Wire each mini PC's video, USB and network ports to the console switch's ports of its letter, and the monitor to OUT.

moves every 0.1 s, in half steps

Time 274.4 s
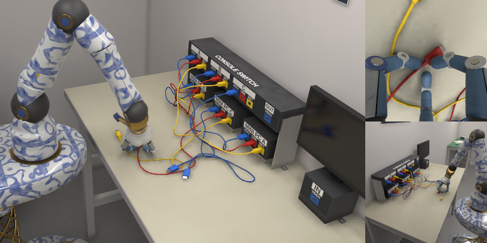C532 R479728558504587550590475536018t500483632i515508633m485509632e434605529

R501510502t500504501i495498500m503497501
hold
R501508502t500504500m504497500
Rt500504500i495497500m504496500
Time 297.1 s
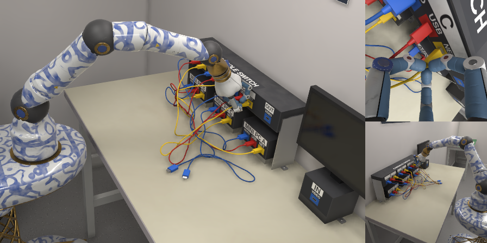C532 R561687566550583525575473439005t500491632i511506629m492505632e453619528

R515500506500502500500t500506497i497498499m508495495
R516500508t500507496m509495494
R520500509i497498498m510495493
R523500510t500508495i497499498m510494492
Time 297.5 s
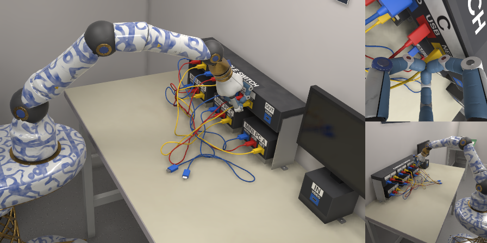C532 R562687566550583524575473439003t500490632i508504628m492504632e455620529

R504502502500500500500t500509495i497499498m511494492
R498500501
R498500501t500510494i497498498m512493490
Rt500510494i496497498m513491490
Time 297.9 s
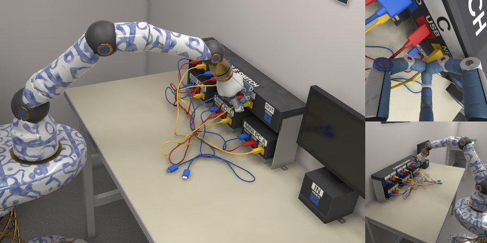C532 R562687566549584524575473439001t500492632i507504628m492506632e454620529

Rt500510493i495497497m514491489
hold
R501498502502500499500t500510493
Rt500506495i498499499m509493492
R498496501t500498498i504502502m500499497
R494496499t500492500i508504505m493502500
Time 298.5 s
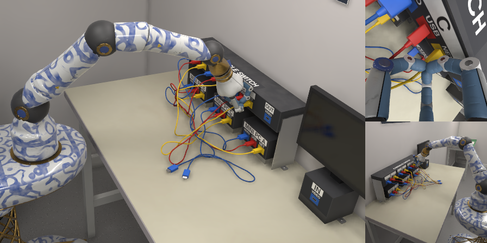C532 R562687566550583525574473439002t500491632i507504628m492506633e454619529

R489494496t500491500m492503500
R480488491m492503501
R470482485m497502501
R456472476
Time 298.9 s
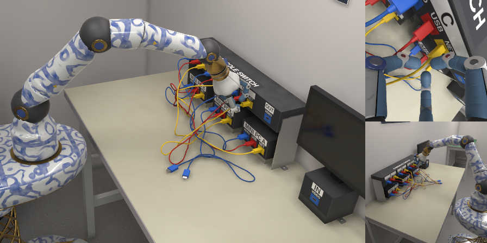C532 R558685564550583525574473439018t500482632i514508633m484509633e450616527

R445466472500496500500
R440472479498472501500
R440486489498446504500
R449498497497428505500
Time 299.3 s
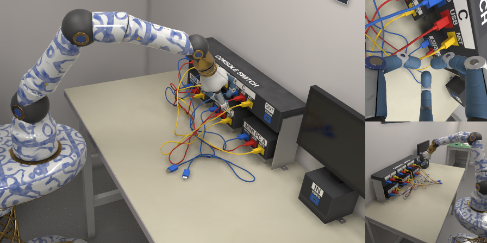C532 R545679561544583533585473454018t500482632i514508633m485509633e441611520

R459506507495418504500
R463510511495412504500e545550447
R463512514495412504500e553556461
R462512513494412502500e555556479
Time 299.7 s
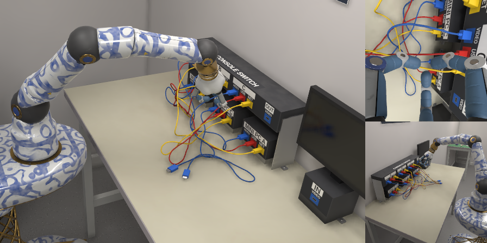C532 R536681563517586548596474512018t500482632i514508633m485509633e448619510

R461512515493412501500e556554496
R462512517493412501500
R462512517493412501500
R462514517494414499500
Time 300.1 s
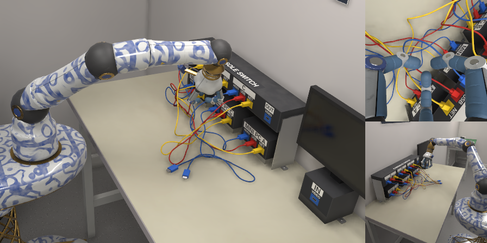C532 R527683566487588545570476568018t500482632i514508633m485509633e458629512

R460512517493414498500
R458512518495412497500
R459512520495412497500
R459512520495414497500
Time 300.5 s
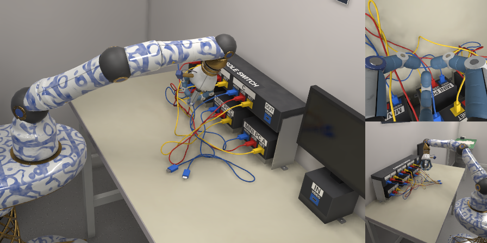C532 R518685569466590527515477596018t500482632i514508633m485509633e465634520

R459510520495414494500e513508533
R457510519498414494500
R457510516498414494500
R457510519498414494500
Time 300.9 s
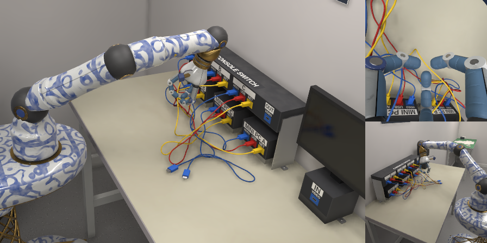C532 R509688572461592501454480587018t500482632i514508633m485509633e466634526

R457508519499414493500
R455508518502416493500e488484502
R456510515503416495500
R457510516502416496500
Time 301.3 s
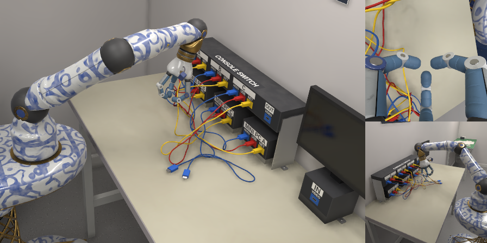C532 R500690575473594480411483542018t500482632i514508633m485509633e463630527

R457508516502418496500
R460508514505426496500e487486487
R466506509504438499500e492494483
R478504507503456500500
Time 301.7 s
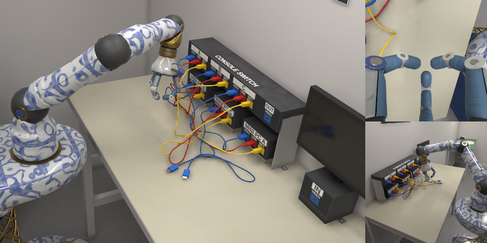C532 R492692578489595471402485489018t500482632i514508633m485509633e461627525

R485502507503470500500
R492502503502486499500
R497500500500496500500
hold
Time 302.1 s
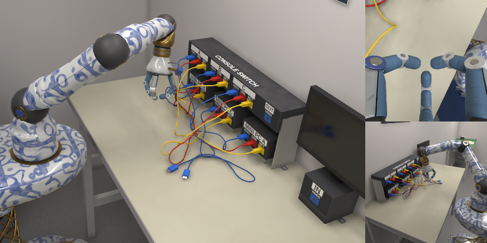C532 R490692579493595471404486475018t500482632i514508633m485509633e460627524

hold
hold
B500494500
B500484500
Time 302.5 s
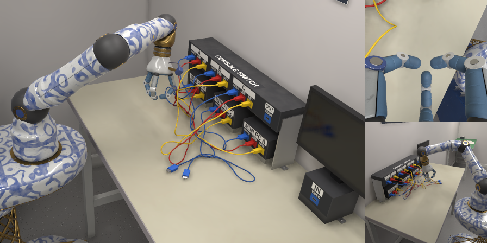C532 R491692578493595470404485476018t500482632i514508633m485509633e460627523

B499473499
B499464499
B500456499
B500450500
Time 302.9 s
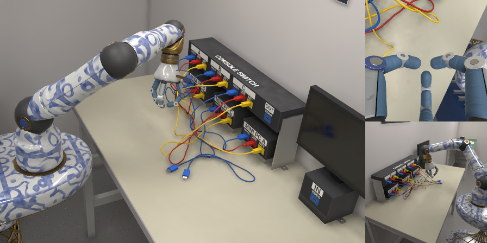C532 R498692563493595471404485476018t500482632i514508633m485509633e467627510

B500448499
B499447499
B500450499
B500455500
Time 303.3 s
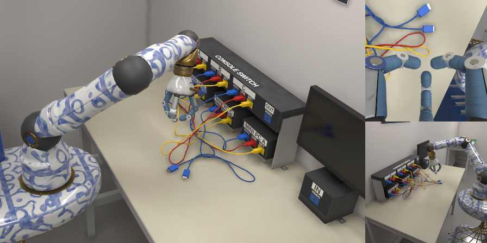C532 R509692543493595471404485476018t500482632i514508633m485509633e477627491

B500462500
B499471500
B500482499
hold
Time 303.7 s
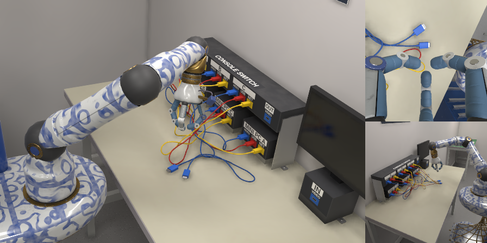C532 R514692533493595471404485476018t500482632i514508633m485509633e483627479

hold
R498500501
hold
hold
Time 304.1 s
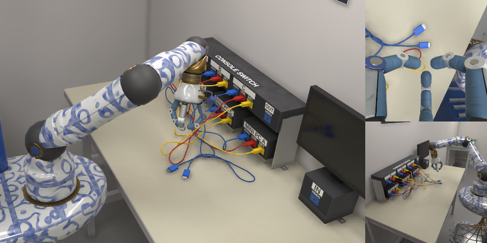C532 R514692533493595471404485476018t500482632i514508633m485509633e483627479

hold
R500502500
R506514501
R510530503
R515548506
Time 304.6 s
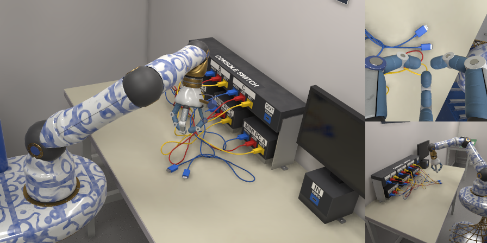C532 R515697534492595471404485476018t500482632i514508633m485509633e484628479

R519558508500498500500
R518554506
R514540504500500500500
R507522502
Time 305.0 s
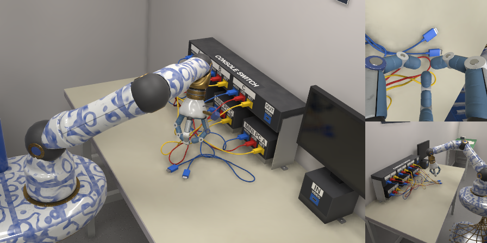C532 R518707535492595470404484476018t500482632i514508633m485509633e489633482

R503508500500500500500
hold
hold
R499506493497492500500t500498501i503502500m498501500
R501516482494484502500t500492501i508505500m493504500
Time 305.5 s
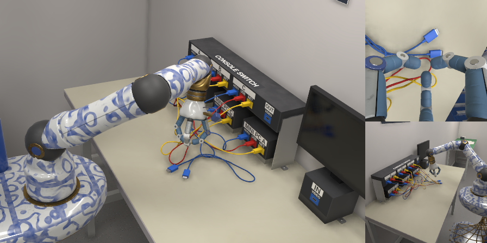C532 R519708534493595469405484474019t500482632i515508633m485509633e489634482

R501528469490474503500t500492500e507512489
R500538462486466501500m494503500e507514487
R499540457484462500500
R501540456484462500500
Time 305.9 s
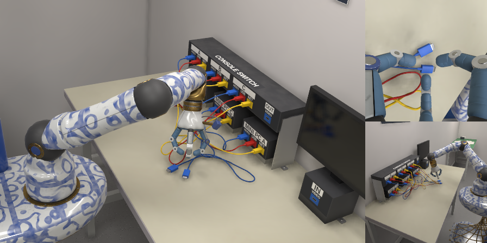C532 R519715527500591460413480455035t500474632i522513633m478513633e490636479

R501540456486464498500
R500536462488466497500
R499530473490476497500
R498524484494486499500
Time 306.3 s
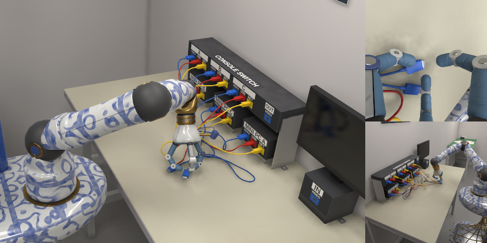C532 R519723518511587453426476438036t500474632i522513633m477513633e490637477

R498520491497494500500
R498518494e508514497
R502516499
R506514501
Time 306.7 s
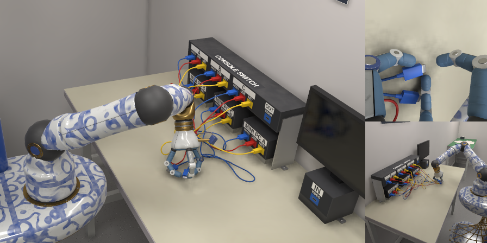C532 R519727517513587452427475436036t500474632i522513633m477513633e491639476

R511508504
R515502506
R521502507
R522502508
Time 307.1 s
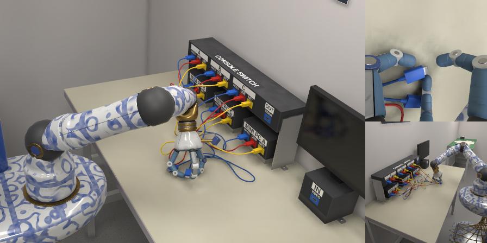C532 R522728518512587452427475436036t500474632i522513633m478514633e492640478

R522500508t500499501
R523500507m499498500
R523502507
R521502507
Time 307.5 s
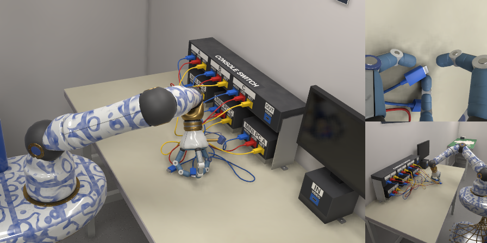C532 R527728520512587452427475436036t500474632i522513633m477514633e494642480

R512502503m499498500
Rt500498501
hold
hold
R495502504500504500500t500498501
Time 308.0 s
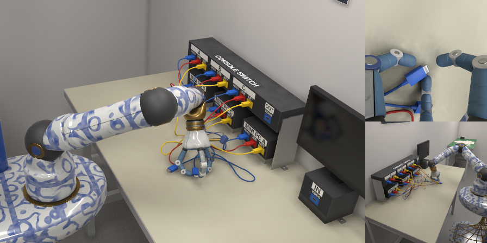C532 R528728520513587452427475436036t500474632i522513633m477513632e494642480

R489502509500506500500
R488502517e506508511
R492502522
R496502524
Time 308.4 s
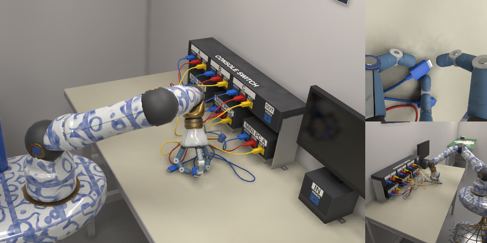C532 R526728523511587452426475438035t500474632i522513633m478512632e495643482

R497502525t500502501i498499500m502499501
R497502528t500503499i495497497m504498498
R496502527t500507497i490494494m510495495
R497502525t500510495i486492491m513493492
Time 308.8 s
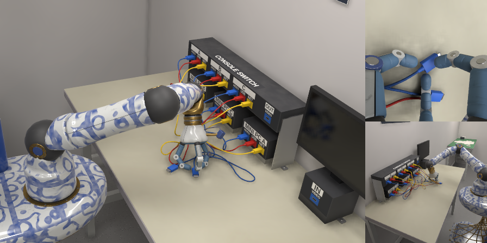C532 R526728528511587452426475438026t500478631i518510630m482510630e496644487

R498502520t500507497i491495495m509495495
R499502508t500505499i494496498m506496498
R499500496t500505499i496497500m505497499
R498500491t500498504i506503507m494503507
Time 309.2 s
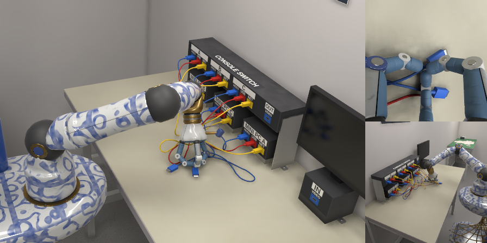C532 R526728530511587452426475438005t500486628i508504626m492504626e496644489

R499502493
hold
R500504500i503502502m497502502
Rt500502501i498500501m501500501
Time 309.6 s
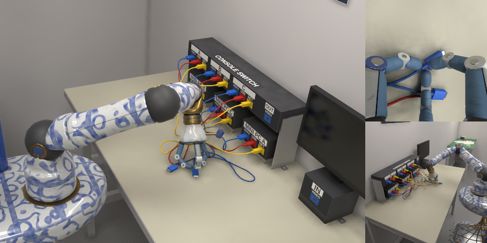C532 R525728530511587452426475438015t500484631i514508632m487507631e496644488

Rt500504501i496498500m503499501
Rt500504501i496498500m503498501
Rt500504500i495498500m504497500
Rt500504500i495498500m504497500
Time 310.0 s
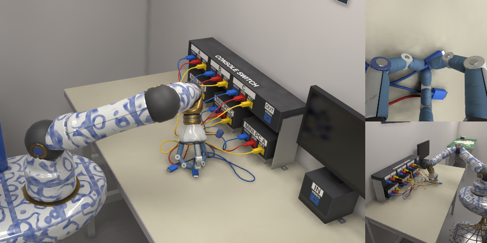C532 R525728530511587452426475438010t500488632i514507633m489506633e496644488

Rt500504500m504498500
Rt500499500i495497500m505498500
Rm500501500
Ri494497499
Rt500503498i496498497m504499497
Rt500505498i494497496m507497496
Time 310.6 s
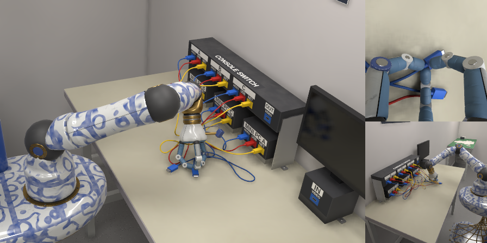C532 R525728530512587451426475438008t500489632i513507633m491504633e496644488

hold
Rt500504498i494497497m507497496
Rt500504497m507496495
Rt500505497i495497498m508495495
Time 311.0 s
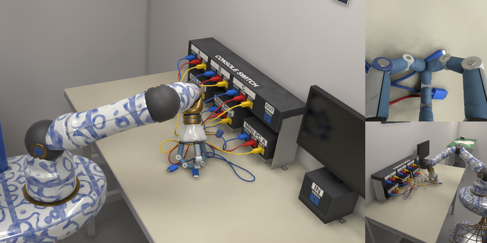C532 R525728530511587452426475438004t500490632i509505629m492505633e496644488

Ri495497498m509495494
Rt500506496m509494493
R502498499t500506496i496498498m510493493
R502492499
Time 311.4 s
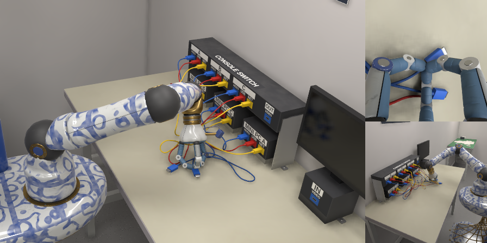C532 R525729530511587452426475438001t500491632i507503629m493505633e496644488

R500482503t500508495i495497497m511493491
R499474506t500507495i495498497m510493491e497494502
R499464508e494490502
R499456511t500507495e491484505
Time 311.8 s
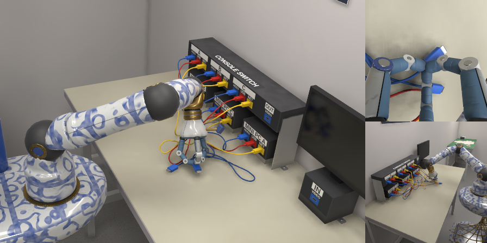C532 R526723531511587452426475438001t500491632i507503629m493505633e495642488

R499458511
R499468508
R499482506
R498494501
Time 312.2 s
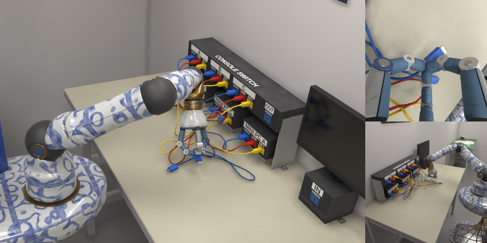C532 R525717533511587452426475438001t500491632i507503629m493505633e493639489

hold
hold
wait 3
R501500502
hold
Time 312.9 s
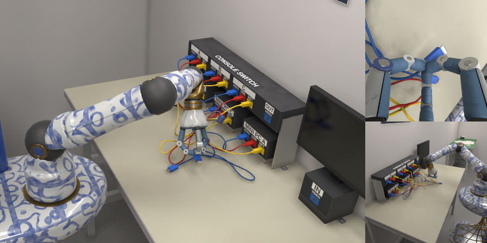C532 R525717533511587452426475438001t500491632i507503629m493505633e493639489

hold
hold
R502494483500502500500
R504488469500506500500
R505482455500508500500
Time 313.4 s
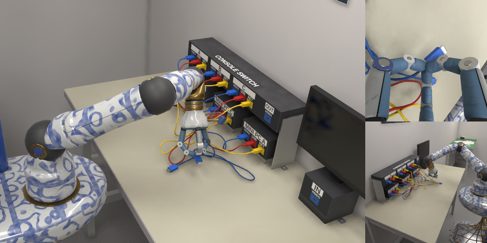C532 R526716530510587451425475439001t500491632i507503629m493505633e492638487

R509480450500510500500
R508478445500512500500e488488459
R508478445500512500500
R508478445498510501500
